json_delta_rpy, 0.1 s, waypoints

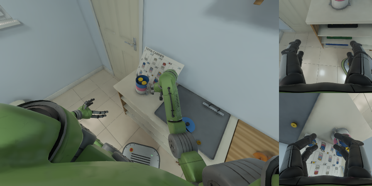R 531 -30 181, 32 11 -94, -15 99 6, 46, tips 18 -31 147, 18 31 146, -18 31 147, -18 -31 147. L 329 375 133, 69 -25 -68, -44 -89 -12, 126, tips 18 74 147, 18 -74 147, -18 -74 147, -18 74 147. Base. Camera 102 16 765, 55 12 -83, 21 -98 0

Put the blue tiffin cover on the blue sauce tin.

{"right": {"position": {"x": -32.8, "y": -90.4, "z": -34.7}, "rotation": {"roll": 4.2, "pitch": 2.5, "yaw": -28.6}, "thumb": {"thumb_x": 0.0, "thumb_y": -0.1, "thumb_z": 0.0}, "index": {"index_x": 0.0, "index_y": 0.1, "index_z": -0.1}, "middle": {"middle_x": 0.0, "middle_y": 0.7, "middle_z": -0.1}, "ring": {"ring_x": 0.0, "ring_y": -0.7, "ring_z": -0.1}}, "left": {"position": {"x": 0.0, "y": -0.1, "z": 0.0}, "rotation": {"roll": 0.1, "pitch": 0.0, "yaw": 0.0}}, "base": {"forward": 0.3, "left": 0.4, "turn_left": 0.0}}
